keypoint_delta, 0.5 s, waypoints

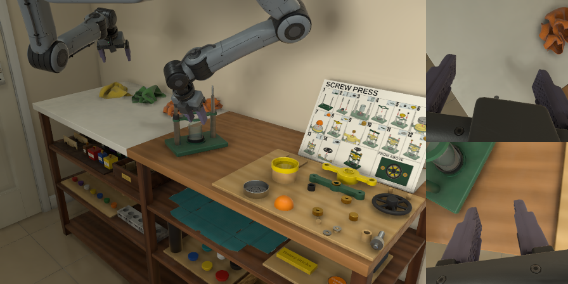R -61 458 1249, 26 84 48, 88 0 -47, 40. L -414 328 1654, -2 83 56, 100 -3 7, 94. Base. Camera 648, -1 40 92, 100 2 0

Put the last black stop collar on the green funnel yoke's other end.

R656532426546500491523500461 L500500500 B500500500
